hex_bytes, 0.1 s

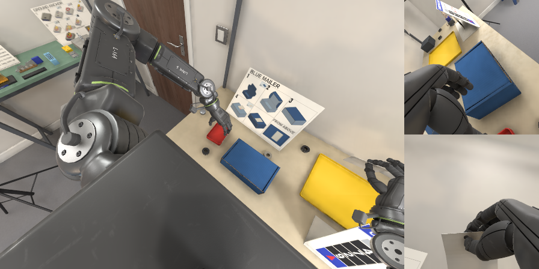R 482 384 115, 10 45 89, 51 -79 34, 0, tips 12 43 101, 18 51 104, 3 52 106, -11 81 102, -23 82 89. L 75 531 336, -1 100 0, -80 -1 60, 72, tips 12 3 104, 18 -82 105, 4 -82 105, -10 -82 102, -24 -82 89. Base. Head 42 60. Camera 1600, 0 87 50, 100 0 0

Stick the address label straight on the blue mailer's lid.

7F98007FC800800800FE68008008008008008008008008008008008008008008008017F87FE8008008001C88008008008008008008008008008008008008008008007EC87A7F8800800
